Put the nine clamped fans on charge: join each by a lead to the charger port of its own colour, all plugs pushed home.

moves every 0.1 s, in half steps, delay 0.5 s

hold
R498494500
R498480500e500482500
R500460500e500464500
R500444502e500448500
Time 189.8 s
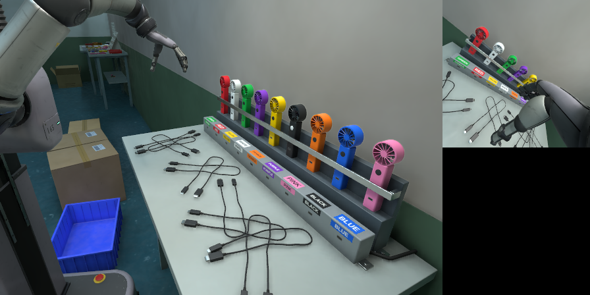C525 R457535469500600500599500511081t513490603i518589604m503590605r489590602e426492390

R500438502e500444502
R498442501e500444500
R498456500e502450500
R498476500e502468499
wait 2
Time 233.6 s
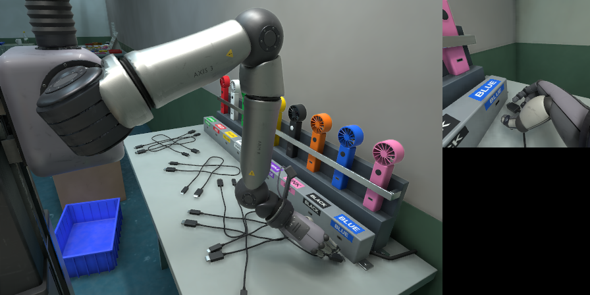C525 R557606359567567532543500410018t512518605i513561605m505537563r492534556e512506370

R451458478
R465468483
R477480490
R486490495
hold
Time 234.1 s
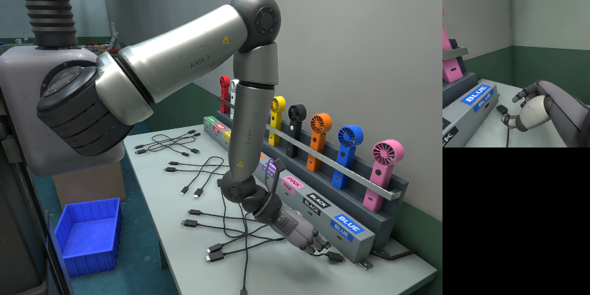C525 R547598355567567532543500410018t512518604i513560605m505537563r492534556e510498368

hold
R499498502
hold
R500498503t500499500i500501500
R511502506500508500500
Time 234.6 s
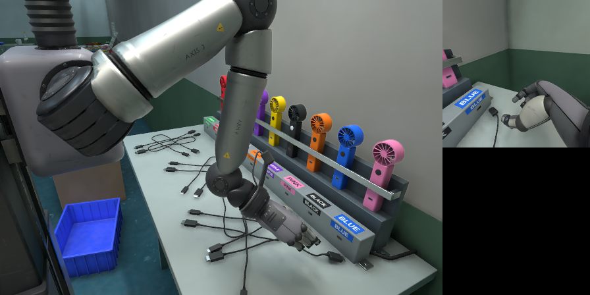C525 R542594352567567532543500410018t512518604i513560605m505537563r492534556e508495367

R524510511499518502500
R542526517499532502500
R551542521499542502500
R546556522500544503500e514552528
R531560519500538503500
R516554512500528503500
R505542506500518500500
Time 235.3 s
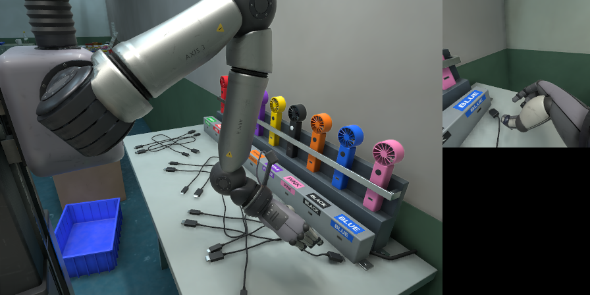C525 R546596353569567526536500407019t512517604i513561605m505537563r492534556e508495368

R500524503500510500500
R499510502
hold
hold
R504494501500504510500t500501500i500498500
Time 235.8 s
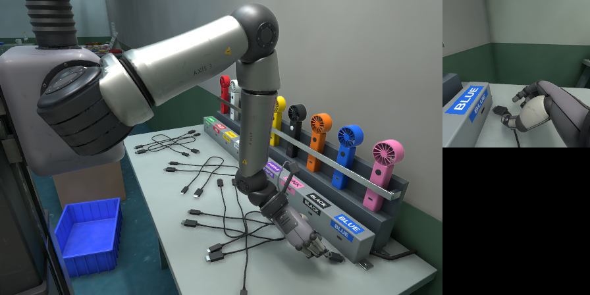C525 R553607356573568508511500401019t512517604i513561605m505537563r492534556e511506372

R512492501499506522500i500499500
R516490502498508529500
R519490502497508533500
R519490502499510534500
R520488503500510533500
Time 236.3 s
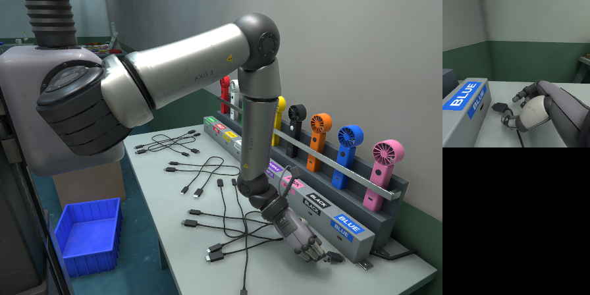C525 R553609356572569506509500400019t512517604i513561605m505537563r492534556e512507372

R518494503500508533500
R518498503501508531500
R512510501500506523500
R506518502i500499500
R500522500499500504500t500505499i500494499m500500499r500500499
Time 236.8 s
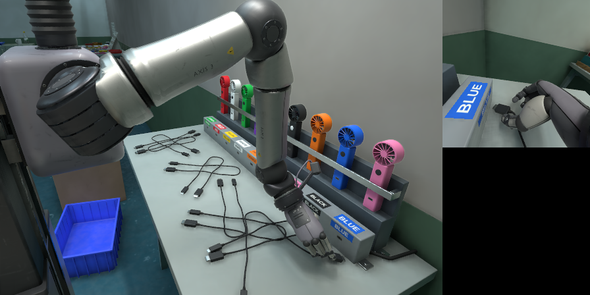C525 R556607356555584501502500400018t512518604i513560606m505537563r492534556e513502365

R499518502t500503500i500496500r500499500
Rt500504500i500495500r500499500
R499502502500500500500t500503500i500496500r500500501
Rt500503500i500495500m500500501r500501500
Rt500503500i500495500
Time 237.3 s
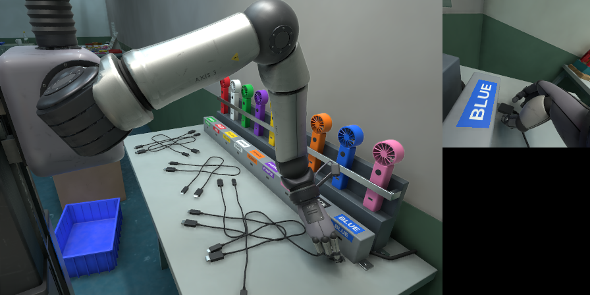C525 R559610356542591499498500400016t512519604i513559605m505537563r492534555e516504360

Rt500503500i501495500
Rt500499500i500498499
Rt500506498i501493497m500500499r500500499
R497496500t501513496i502487495m500500497r500500497
R497494500t502517495i503485495
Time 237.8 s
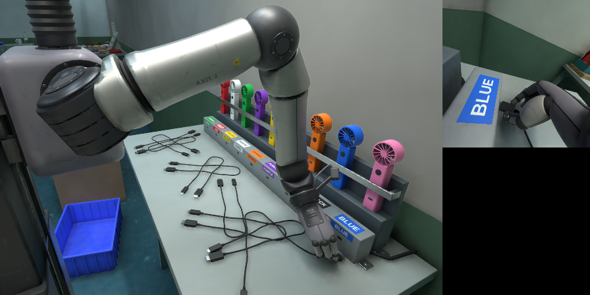C525 R559611356541591499498500400008t513524604i513553606m506537562r492534556e516505360

R497488500m500500497
R497482500t502516495m500500497r500500498
R497476500i502485494r500500498
R497480500m500500497r500500498
Rr500500498
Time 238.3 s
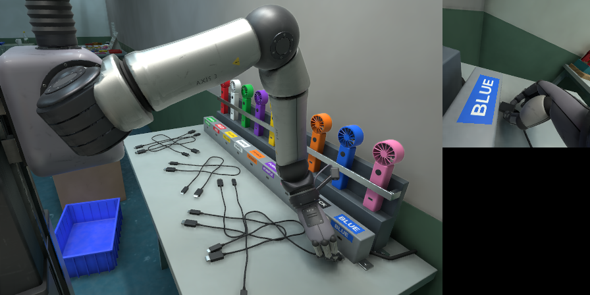C525 R559611356541591499498500400006t513524604i513550605m506537560r492534553e516505360

hold
Rt503515495m500500498r500500498
hold
hold
R493480500499492494500m500501498r500501499
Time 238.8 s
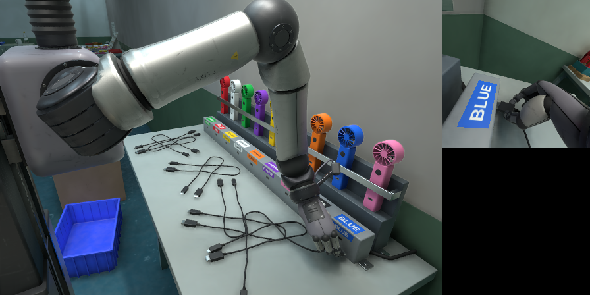C525 R559608356541591499498500400006t512525604i516550605m506537556r492534550e515502359

R481464498500484487500
R460454493501472476500
R444462490503462467500
R449486494505456464500t504515495r500501499
R468510506508456463500
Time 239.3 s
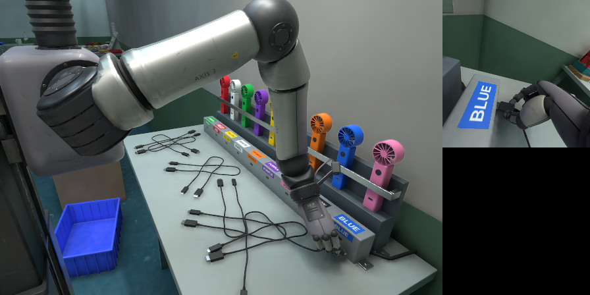C525 R558607356542591500499500400006t513525604i516550605m506537554r492534548e515502359

R499524514510460467500
R520528520511464473500
R527522518509472479500
R523514513508480483500
R512506507504488491500
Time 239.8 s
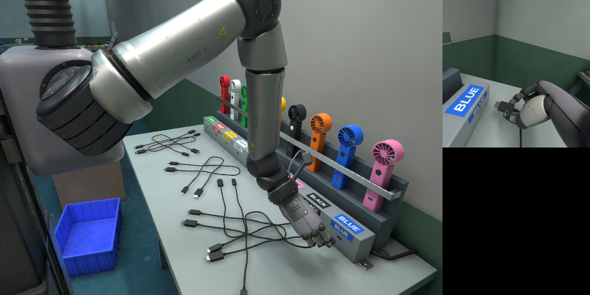C525 R551601355559580514524499403006t514525604i516550605m506538553r492536547e509496366

hold
R500500503501498498500
R499498502
hold
hold
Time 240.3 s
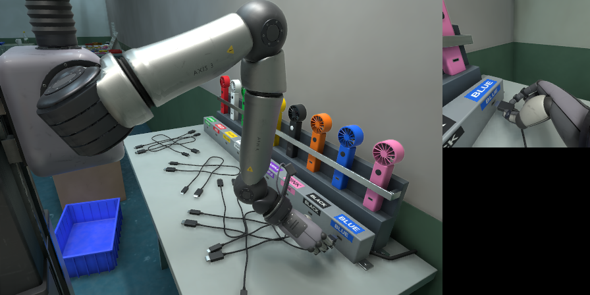C525 R555606359566569531543500410006t515525604i516550605m506538553r492536547e513504367

R501500496502502501500
R504502495502504501500
R506502495
R506502499
R503500502500502500500
R501500506
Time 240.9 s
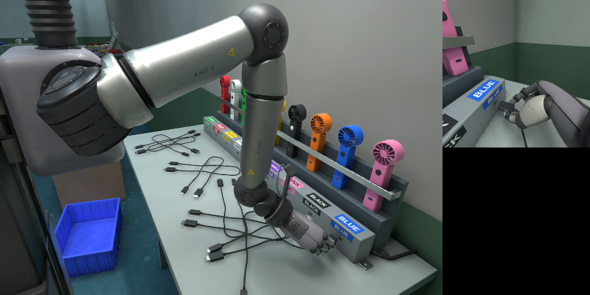C525 R556606359566568532543500410006t515525604i516550605m506538553r492536547e513504366

R500498507
R497498508
R497498508
R497500508
R497500508
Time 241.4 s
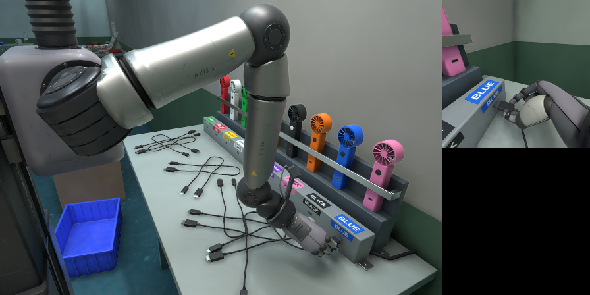C525 R557606358566568531542501409006t515525604i516550605m506538553r492536547e514505366

hold
hold
hold
R501498506500502500500
R504498505500504500500
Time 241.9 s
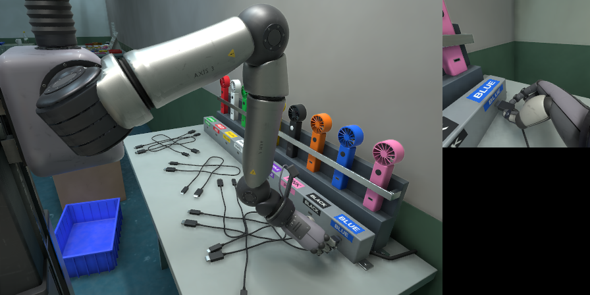C525 R557607359566568531541501409006t516525604i516550605m506538553r492536547e513505366

R505496506500508500500
R506496505500508500500
hold
hold
hold
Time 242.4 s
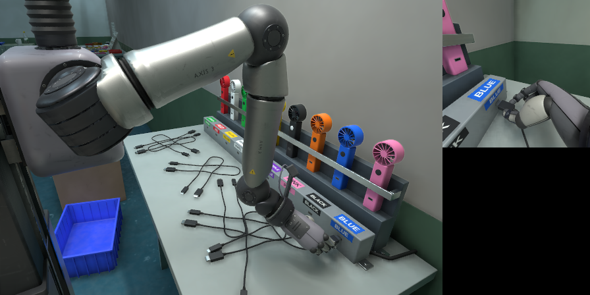C525 R557607359566568530540501408006t516525604i516550605m506538553r492536547e513505367

Rt503518494i501481492
R506498505501502498500t504525489i503475487
R508498506503502500500t504526489i503474486
R510498507t504527488i504473486
R511500506504502501500
R514500508506502502500
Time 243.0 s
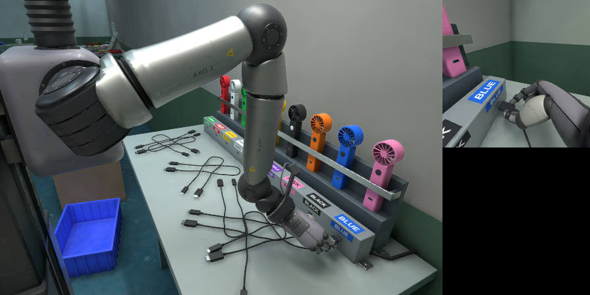C525 R557606359567569528537501407006t515525604i516550605m506538553r492536547e513505367

R516500509506504502500
R517498510506504502500
R519498512506504502500
hold
R518500513
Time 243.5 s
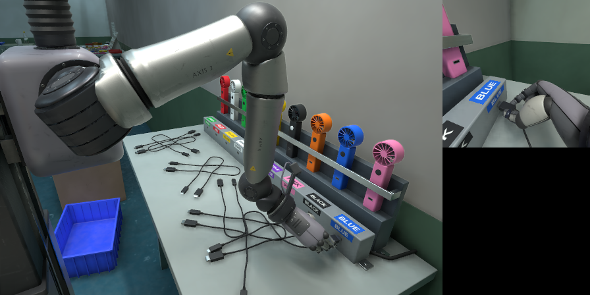C525 R557606360567568528536503407005t515526604i513550605m506538553r492536547e513504366

hold
hold
hold
R516500509
R517500508498496499500
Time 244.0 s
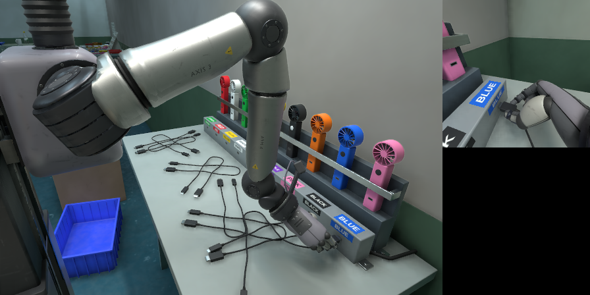C525 R558606360567569529533507406005t512526603i513550605m506538553r492536547e513503365

hold
R518500509497496498500
R518500509
hold
R518502509
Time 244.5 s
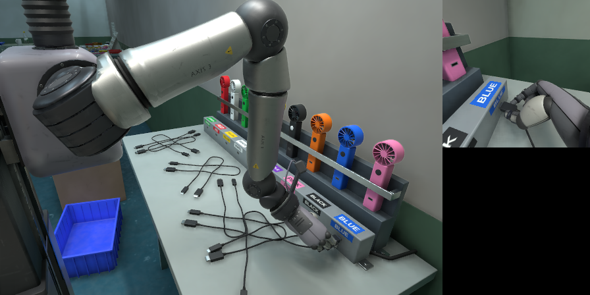C525 R558606360566569529533507406005t512526603i513550605m506538553r492536547e513503365

hold
hold
hold
R519502512501500498500t509530485i507470483
R520502513503502500500t509531485i507469483
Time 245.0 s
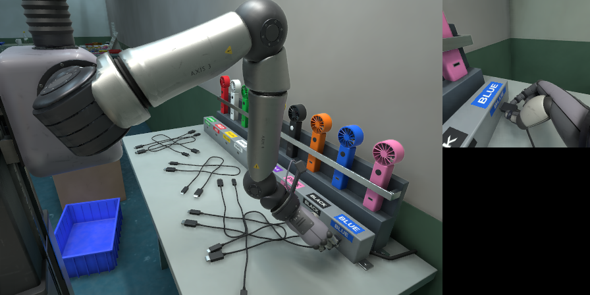C525 R559606360566569529535506406005t511526603i513550605m506538553r492536547e513503365

R522500514504502501500t505531485i507468481
R524500515504502501500
R524502515503502500500
R522502517
hold
Rt512530486i507468482
Rt511529486
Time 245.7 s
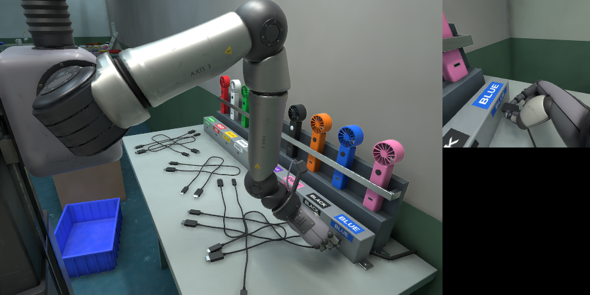C525 R560605361566569529534507406005t509527603i513550605m506538553r492536547e513503365

hold
hold
R510502510t511527488i507469483
R505502506t508521493i505476489
R502502504t503507498i502491497
